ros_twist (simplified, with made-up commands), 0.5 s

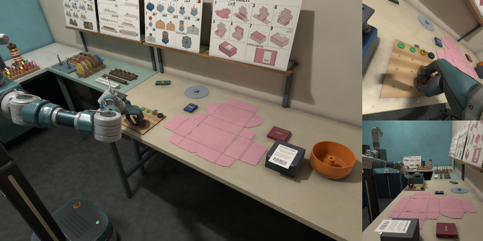R 483 -257 23, 1 0 -100, 91 -41 1, 10, tips 15 33 125, 24 57 126, 6 59 126, -10 40 66, -22 39 59. Base. Camera -199 -1174 834, 60 53 -60, 60 -79 -9

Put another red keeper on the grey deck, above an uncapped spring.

twist: {linear: {x: 0.000, y: 0.001, z: 0.015}, angular: {x: 0.00, y: 0.00, z: 0.00}}
gripper: {position: 0.000}
thumb: {thumb_x: 0.002, thumb_y: 0.020, thumb_z: -0.006}
index: {index_x: -0.001, index_y: -0.006, index_z: -0.003}
middle: {middle_x: 0.000, middle_y: -0.002, middle_z: -0.004}
ring: {ring_x: 0.000, ring_y: 0.000, ring_z: -0.008}
little: {little_x: 0.002, little_y: 0.000, little_z: -0.006}
cmd_vel: {linear: {x: 0.000, y: 0.000}, angular: {z: 0.000}}
